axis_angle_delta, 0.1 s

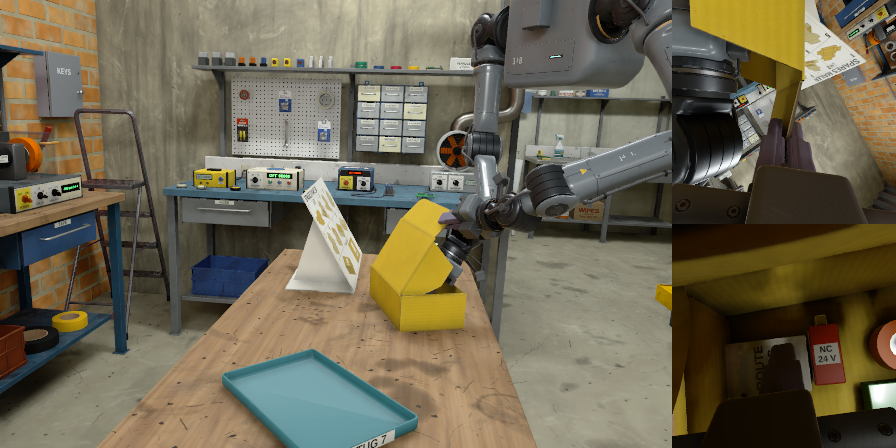R 409 37 48, 56 -10 -82, -18 -98 0, 0. L 377 84 250, 12 -96 -26, 76 -8 65, 6. Base. Camera 1071 1101 482, -38 -90 -20, -93 38 3

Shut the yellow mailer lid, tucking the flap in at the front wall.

right position: 0.1 -0.3 -0.7; rotation: 0.64 0.22 0.73 0.2; gripper: 0.0
left position: 0.0 0.0 0.0; rotation: -0.53 0.83 -0.19 0.2; gripper: 0.0
base: 0.0 0.0 0.0
